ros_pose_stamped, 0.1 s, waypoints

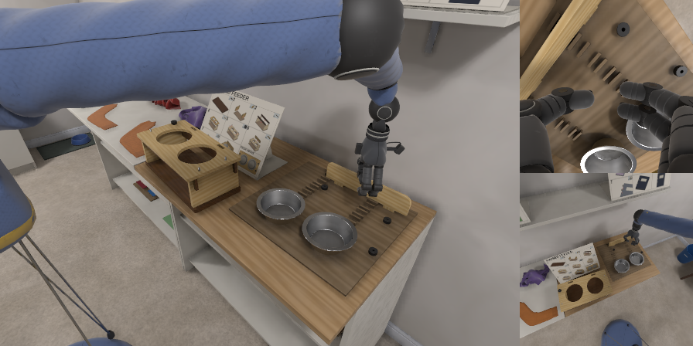R 860 -629 125, -1 1 -100, -87 -49 0, 30, tips 0 -27 158, 15 25 160, -15 26 160. Base. Camera 55 -794 685, 68 48 -56, 57 -82 0
pose: {position: {x: 0.8596, y: -0.6293, z: 0.1247}, orientation: {x: -0.863, y: 0.506, z: 0.006, w: 0.002}}
gripper: {position: 0.0299}
thumb: {thumb_x: 0.0000, thumb_y: -0.0268, thumb_z: 0.1582}
index: {index_x: 0.0152, index_y: 0.0255, index_z: 0.1599}
middle: {middle_x: -0.0152, middle_y: 0.0257, middle_z: 0.1602}
base: {forward: 0.0000, left: 0.0000, turn_left: 0.000}

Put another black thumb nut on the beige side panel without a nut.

pose: {position: {x: 0.8724, y: -0.6828, z: 0.1142}, orientation: {x: -0.919, y: 0.395, z: -0.002, w: -0.002}}
gripper: {position: 0.0304}
thumb: {thumb_x: 0.0000, thumb_y: -0.0267, thumb_z: 0.1582}
index: {index_x: 0.0152, index_y: 0.0263, index_z: 0.1600}
middle: {middle_x: -0.0152, middle_y: 0.0264, middle_z: 0.1599}
base: {forward: 0.0000, left: 0.0000, turn_left: 0.001}
